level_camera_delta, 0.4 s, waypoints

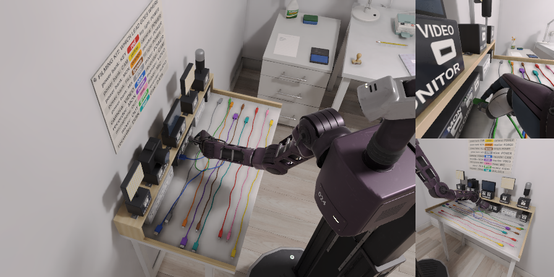R -64 1222 955, -59 77 24, 38 0 92, 0, tips 13 34 103, 13 52 106, 5 37 56, -8 33 51, -18 30 48. Base. Camera 2048, 0 78 62, 100 0 0

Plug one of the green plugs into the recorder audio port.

R497500499497503501501t500499500i501494498m500500506r500501505l500503502 B500500500
